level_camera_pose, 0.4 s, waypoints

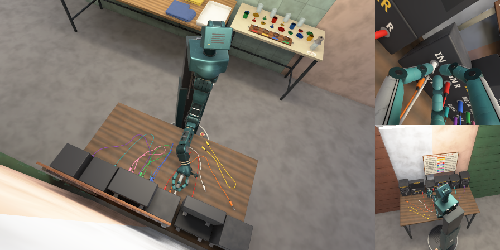R 70 1253 220, -36 29 -88, -86 -48 19, 15, tips 0 -18 151, 11 7 150, -14 8 152. Base. Camera 1374, 10 88 47, 99 -11 0
R518813305464529412414452519015t500500500i500500500m500500500 B500500500

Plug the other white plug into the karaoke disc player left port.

R529809316479535409412453503021t500499501i504502502m497502500
